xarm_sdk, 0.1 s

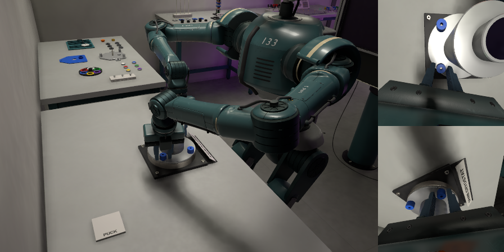R 347 -59 54, 6 28 -96, -98 20 -1, 28. L 441 42 54, -6 -28 -96, -98 20 0, 28. Base. Camera 676 739 593, -36 -78 -51, -91 40 2
right.set_servo_cartesian([347.5, -59.0, 54.5, -179.7, 16.7, -101.6])
right.set_gripper_position(216)
left.set_servo_cartesian([440.6, 41.6, 54.0, -180.0, -16.4, -101.6])
left.set_gripper_position(216)
base.move(0.0, 0.0, 0.0)

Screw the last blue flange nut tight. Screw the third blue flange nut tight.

right.set_servo_cartesian([348.4, -59.1, 54.5, -179.7, 16.7, -85.6])
right.set_gripper_position(193)
left.set_servo_cartesian([439.5, 41.9, 53.7, -180.2, -16.9, -85.6])
left.set_gripper_position(193)
